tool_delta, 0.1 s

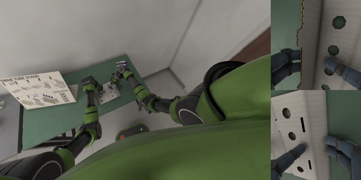R -199 811 433, -22 97 -10, 88 24 42, 35, tips 0 -27 144, 12 25 145, -12 25 145. L -361 819 354, -36 92 -17, 82 40 41, 27, tips 0 22 130, 12 -22 130, -12 -22 130. Base. Camera 832, 0 89 45, 100 0 0

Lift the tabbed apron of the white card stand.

R498500508501499500485t500506499i500496500m500496500 L500513499501500500511t500514505i500504498m500505499 B500500500
